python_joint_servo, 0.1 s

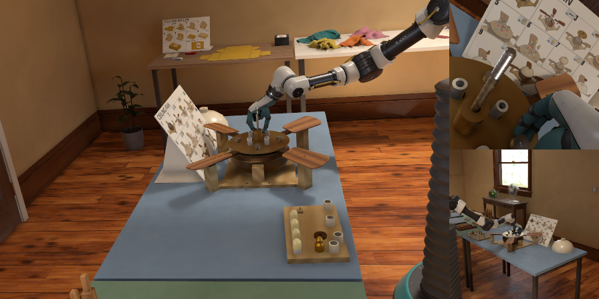R joints 12 51 70 27 -58 44, 441 -664 891, 4 4 -100, 62 -79 0, 17, tips 15 29 124, 23 60 125, 6 61 125, -10 40 59, -21 40 53. Torso joints 400. Base. Camera 1553 641 1524, -54 -75 -38, -79 61 -9
arm.servo_j([0.213, 0.882, 1.220, 0.465, -1.009, 0.772])
arm.gripper.move(0.017)
arm.move_thumb(0.015, 0.029, 0.124)
arm.move_index(0.023, 0.060, 0.125)
arm.move_middle(0.006, 0.061, 0.125)
arm.move_ring(-0.010, 0.040, 0.059)
arm.move_little(-0.021, 0.040, 0.053)
torso.move(0.400)
base.move(0.000, 0.000, 0.000)

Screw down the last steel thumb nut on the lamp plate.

arm.servo_j([0.267, 0.822, 1.198, 0.301, -1.116, 0.974])
arm.gripper.move(0.002)
arm.move_thumb(0.016, 0.049, 0.117)
arm.move_index(0.022, 0.051, 0.122)
arm.move_middle(0.006, 0.050, 0.120)
arm.move_ring(-0.010, 0.040, 0.058)
arm.move_little(-0.021, 0.040, 0.052)
